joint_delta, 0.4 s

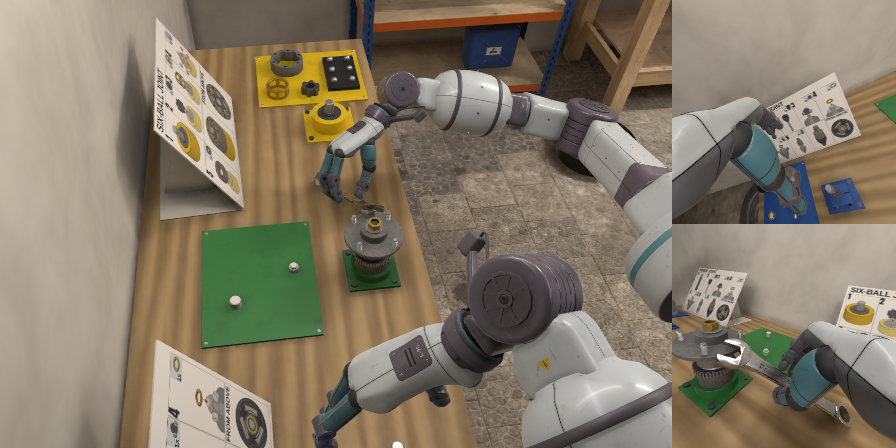R joints -10 64 59 97 117 -61 -22, 543 -675 884, 21 47 -85, 96 8 28, 31, tips 22 33 153, 30 84 154, 6 84 154. L joints 149 25 -79 103 79 -98 76, 705 -56 1178, 0 0 -100, -100 0 0, 119, tips 21 14 152, 30 -130 154, 6 -130 154. Torso joints 281. Base. Camera 857 223 1876, -20 -62 -76, -96 30 1

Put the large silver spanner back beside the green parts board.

R500500500500500500500490t500501500i500493500m500492500 B500500500
